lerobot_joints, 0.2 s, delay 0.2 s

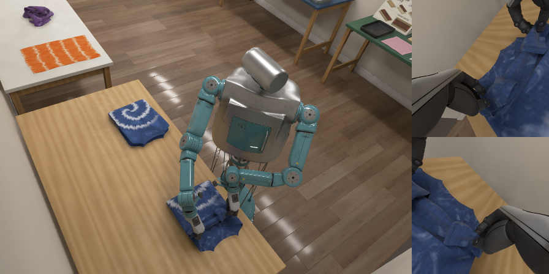R joints 51 5 -37 42 49 -58 -39, 579 -98 64, -7 -9 -99, 61 79 -11, 3, tips 14 39 124, 22 55 124, 5 59 125. L joints 51 8 -87 88 22 -100 119, 407 28 64, -8 -7 -99, -77 -63 11, 0, tips 20 -41 123, 25 -57 125, 5 -55 124. Torso joints 414. Base. Camera 1242 -6 1504, -66 -12 -75, -31 94 12
{"right_j1.pos": 51.1, "right_j2.pos": 5.4, "right_j3.pos": -37.3, "right_j4.pos": 42.3, "right_j5.pos": 49.4, "right_j6.pos": -57.9, "right_j7.pos": -39.2, "right_grip.pos": 3, "right_thumb_x.pos": 13.6, "right_thumb_y.pos": 39.0, "right_thumb_z.pos": 123.6, "right_index_x.pos": 21.5, "right_index_y.pos": 55.4, "right_index_z.pos": 124.3, "right_middle_x.pos": 4.8, "right_middle_y.pos": 59.2, "right_middle_z.pos": 124.9, "left_j1.pos": 51.2, "left_j2.pos": 8.4, "left_j3.pos": -87.2, "left_j4.pos": 87.8, "left_j5.pos": 21.8, "left_j6.pos": -100.1, "left_j7.pos": 118.5, "left_grip.pos": 0, "left_thumb_x.pos": 19.9, "left_thumb_y.pos": -41.2, "left_thumb_z.pos": 123.0, "left_index_x.pos": 25.0, "left_index_y.pos": -57.3, "left_index_z.pos": 125.4, "left_middle_x.pos": 4.8, "left_middle_y.pos": -55.0, "left_middle_z.pos": 123.7, "t1.pos": 414.3, "forward.pos": 0.0, "left.pos": 0.0, "turn_left.pos": 0.0}

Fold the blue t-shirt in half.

{"right_j1.pos": 53.5, "right_j2.pos": 2.0, "right_j3.pos": -37.4, "right_j4.pos": 32.9, "right_j5.pos": 49.7, "right_j6.pos": -54.7, "right_j7.pos": -42.8, "right_grip.pos": 0, "right_thumb_x.pos": 19.3, "right_thumb_y.pos": 70.5, "right_thumb_z.pos": 107.5, "right_index_x.pos": 19.9, "right_index_y.pos": 36.7, "right_index_z.pos": 115.5, "right_middle_x.pos": 4.9, "right_middle_y.pos": 47.4, "right_middle_z.pos": 119.8, "left_j1.pos": 50.0, "left_j2.pos": 8.6, "left_j3.pos": -86.7, "left_j4.pos": 85.1, "left_j5.pos": 22.0, "left_j6.pos": -97.1, "left_j7.pos": 118.1, "left_grip.pos": 0, "left_thumb_x.pos": 19.9, "left_thumb_y.pos": -71.2, "left_thumb_z.pos": 107.0, "left_index_x.pos": 19.6, "left_index_y.pos": -36.4, "left_index_z.pos": 115.5, "left_middle_x.pos": 4.7, "left_middle_y.pos": -47.1, "left_middle_z.pos": 119.7, "t1.pos": 414.3, "forward.pos": 0.0, "left.pos": -0.1, "turn_left.pos": 0.0}
